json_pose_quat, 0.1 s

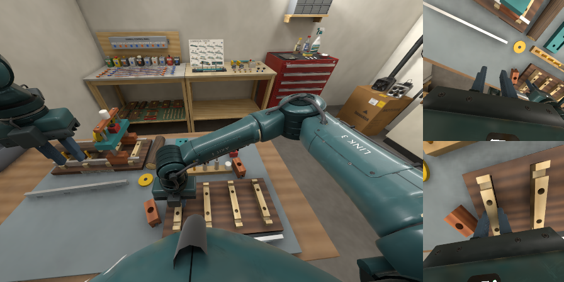R 321 76 60, 2 7 -100, -2 -100 -7, 20. L 378 321 242, 0 0 -100, 23 -97 0, 30. Base. Camera 112 -8 511, 73 -7 -67, -10 -100 0
{"right": {"position": [0.321, 0.076, 0.060], "rotation": [0.036, -0.999, 0.011, -0.008], "gripper": 0.020}, "left": {"position": [0.378, 0.321, 0.242], "rotation": [0.002, -0.993, -0.117, 0.002], "gripper": 0.030}, "base": [0.000, 0.000, 0.000]}

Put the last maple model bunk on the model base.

{"right": {"position": [0.320, 0.076, 0.054], "rotation": [0.037, -0.999, 0.007, -0.007], "gripper": 0.010}}
